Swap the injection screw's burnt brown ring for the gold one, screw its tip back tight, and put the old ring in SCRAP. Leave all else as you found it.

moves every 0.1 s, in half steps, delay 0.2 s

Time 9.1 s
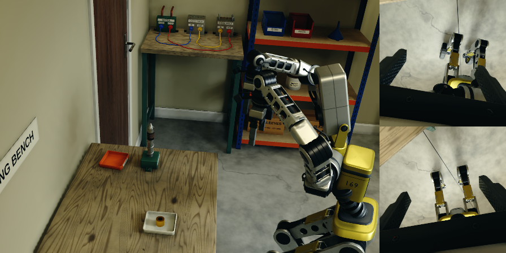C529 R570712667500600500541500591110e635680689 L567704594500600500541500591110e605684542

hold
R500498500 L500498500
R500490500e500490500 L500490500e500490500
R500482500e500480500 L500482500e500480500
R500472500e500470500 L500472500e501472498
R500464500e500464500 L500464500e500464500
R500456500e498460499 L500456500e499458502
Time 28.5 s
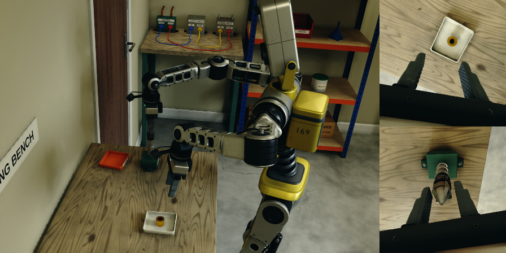C529 R468732644500600500494500600037e533672676 L492729542481598497483500599055e551655494

R500500500500606500500
R500500500500606500500
R498500499500606500500
R498500499500604500500e500490494
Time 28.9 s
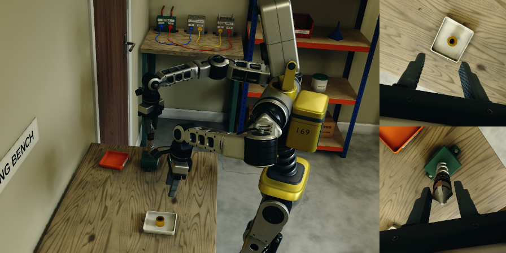C529 R468733644500600500565500576037e533671675 L492729542481598497483500599055e551655494

R500500500500604500500
R500498500500606500500
R500500500500606500500
R500500500500606500500
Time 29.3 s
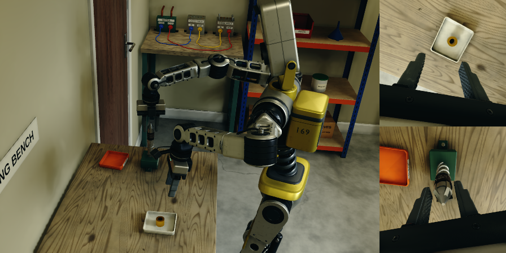C529 R468732644500600500600500508037e533669675 L492729542481598497483500599055e551655494

R500500500500606500500
R499500502500604500500
R500500500500604500500
R500500500500606500500
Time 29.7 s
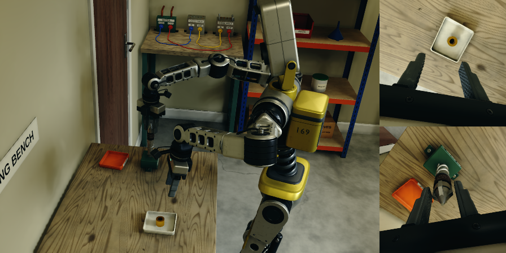C529 R468732644500600500576500435037e533669674 L492729542481598497483500599055e551655494

R500500500502606501500
R500500500500606500500
R501500498500606500500
R500500500500606500500e499488491
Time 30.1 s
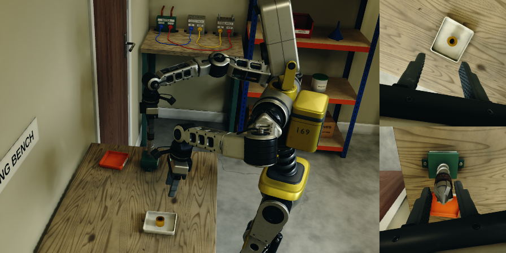C529 R468732644500600500508500400037e533668674 L492729542481598497483500599055e551655494

R500500500500604500500
R500500500500604500500
R500500500500606500500
R500500500500606500500
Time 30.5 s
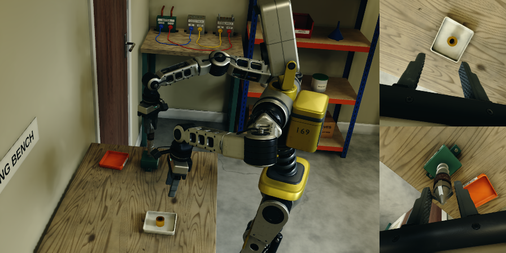C529 R468732644500600500435500424037e533666673 L492729542481598497483500599055e551655494

R500500500500606500500e501502503
R500500500500606500500
R499500502500606500500
R500498500500598500500
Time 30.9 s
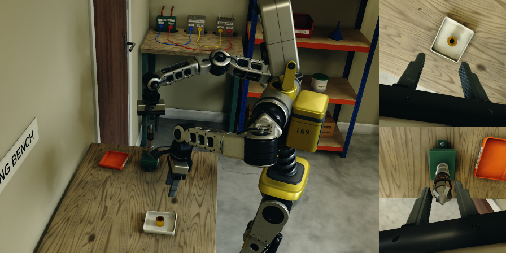C529 R468732644500600500400500492037e533665673 L492729542481598497483500599055e551655494

R500500500500560500500
R501500498500522500500
hold
R500500500500500500463
